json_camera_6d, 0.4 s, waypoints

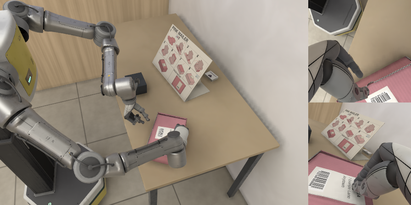R 105 158 1176, -6 22 97, 39 -89 22, 0, tips 18 47 134, 18 59 137, 6 47 79, -11 43 71. L -48 88 1176, 71 60 37, 67 -42 -61, 11, tips 15 -32 134, 17 -70 135, 6 -47 80, -11 -43 71. Base. Camera 1884, 0 -66 -75
{"right": {"position": [0.105, 0.158, 1.176], "rotation": [-0.919, -0.392, 0.029, 0.388, -0.894, 0.222], "gripper": 0.000, "thumb": [0.018, 0.047, 0.134], "index": [0.018, 0.059, 0.137], "middle": [0.006, 0.047, 0.079], "ring": [-0.011, 0.043, 0.071]}, "left": {"position": [-0.048, 0.088, 1.176], "rotation": [0.212, -0.680, 0.701, 0.674, -0.418, -0.609], "gripper": 0.011, "thumb": [0.015, -0.032, 0.134], "index": [0.017, -0.070, 0.135], "middle": [0.006, -0.047, 0.080], "ring": [-0.011, -0.043, 0.071]}, "base": [0.000, 0.000, 0.000]}

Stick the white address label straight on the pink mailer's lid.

{"right": {"position": [0.076, 0.144, 1.171], "rotation": [-0.919, -0.392, 0.033, 0.389, -0.894, 0.222], "gripper": 0.000, "thumb": [0.020, 0.067, 0.125], "index": [0.023, 0.032, 0.125], "middle": [0.007, 0.047, 0.075], "ring": [-0.011, 0.044, 0.068]}, "left": {"position": [-0.048, 0.088, 1.176], "rotation": [0.212, -0.681, 0.701, 0.673, -0.418, -0.610], "gripper": 0.011, "thumb": [0.015, -0.032, 0.134], "index": [0.016, -0.071, 0.135], "middle": [0.006, -0.047, 0.079], "ring": [-0.011, -0.043, 0.071]}, "base": [0.000, 0.000, 0.000]}
